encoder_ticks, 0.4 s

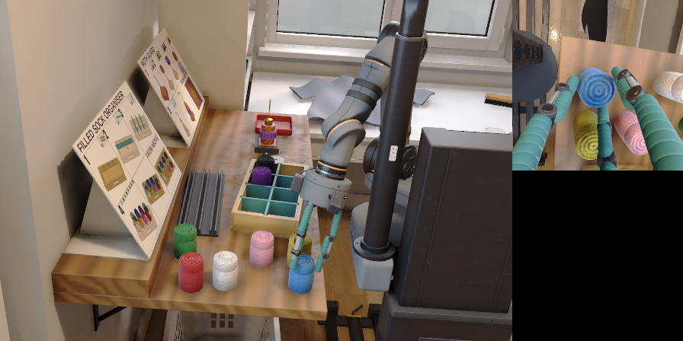R joints -46 -91 0 140 -4 25 78, -57 317 72, -24 20 -95, -74 60 32, 56. Torso joints 684. Base. Camera -1170 422 839, 90 1 -45, 4 -100 6
1522,1013,2044,3643,2001,2335,2935,56,684,0,0,2048

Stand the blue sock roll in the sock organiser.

1521,1033,1945,3530,1931,2583,2860,48,684,0,0,2048
